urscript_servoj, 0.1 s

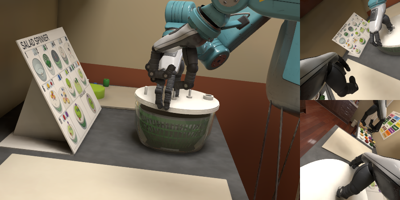R joints 31 25 -28 107 43 -91 -4, 446 -148 150, -13 -8 -99, 72 67 -15, 79, tips 16 1 125, 21 94 126, 4 95 125. L joints 79 22 -79 71 82 -55 -9, 571 46 222, 0 0 -100, -57 82 0, 10, tips 18 -29 107, 18 -65 108, 7 -44 74. Torso joints 473. Base. Camera 985 735 402, -46 -85 -25, -89 45 11
servoj([0.5494, 0.4279, -0.4882, 1.8632, 0.7527, -1.5827, -0.0688]) # right
rq_move(46) # right
set_thumb([0.016, 0.001, 0.125]) # right
set_index([0.021, 0.094, 0.126]) # right
set_middle([0.004, 0.095, 0.125]) # right
servoj([1.3794, 0.3870, -1.3790, 1.2434, 1.4359, -0.9608, -0.1607]) # left
rq_move(229) # left
set_thumb([0.018, -0.029, 0.107]) # left
set_index([0.018, -0.065, 0.108]) # left
set_middle([0.007, -0.044, 0.074]) # left
set_torso([0.473])
set_base([0.000, 0.000, 0.0000])

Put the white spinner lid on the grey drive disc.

servoj([0.5426, 0.4276, -0.4922, 1.8551, 0.7473, -1.5714, -0.0729]) # right
rq_move(85) # right
set_thumb([0.015, 0.013, 0.126]) # right
set_index([0.021, 0.086, 0.127]) # right
set_middle([0.004, 0.087, 0.125]) # right
servoj([1.3794, 0.3876, -1.3790, 1.2444, 1.4356, -0.9607, -0.1602]) # left
set_thumb([0.018, -0.030, 0.107]) # left
